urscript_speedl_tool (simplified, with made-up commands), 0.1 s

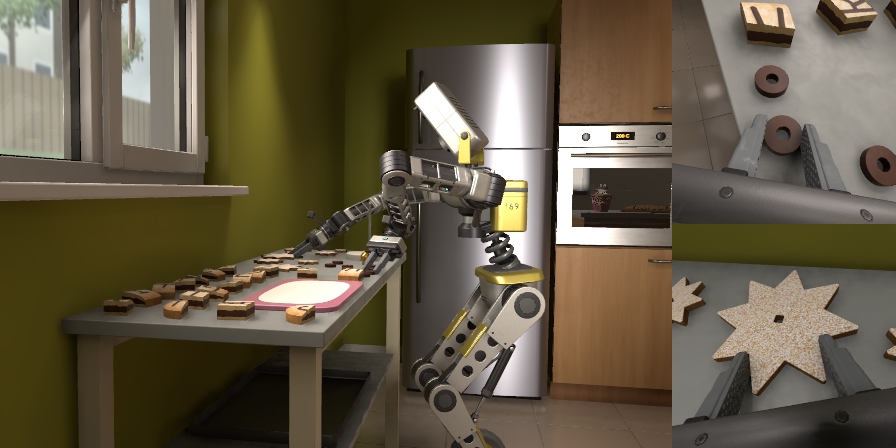R -148 237 2390, -79 57 -21, -25 0 97, 66. L 107 237 1940, -51 64 -58, -75 0 66, 34. Base. Camera 1072, 0 5 100, 100 -1 0

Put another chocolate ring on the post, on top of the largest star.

right: speedl(in_tool([0.032, -0.002, -0.025, 0.00, 0.00, 0.00]), a=5)
right: rq_move(107)
left: speedl(in_tool([0.031, 0.004, -0.033, 0.00, 0.00, 0.00]), a=5)
left: rq_move(182)
set_base([0.000, 0.000, 0.00])
